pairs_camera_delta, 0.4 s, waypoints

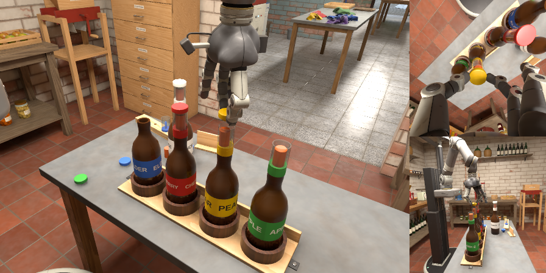R 50 -58 611, -3 85 53, -22 -53 82, 32, tips 0 -28 175, 30 99 175, 0 27 177, -30 94 176. Camera 612, 3 -85 -52

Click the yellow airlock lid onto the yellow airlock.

position x=+0 y=+4 z=+3 rotation rx=+0.0 ry=+0.1 rz=-0.2 grip=-15 thumb thumb_x=+0 thumb_y=+31 thumb_z=-14 index index_x=+0 index_y=+0 index_z=+0 middle middle_x=+0 middle_y=-47 middle_z=-25 ring ring_x=+0 ring_y=+0 ring_z=+0
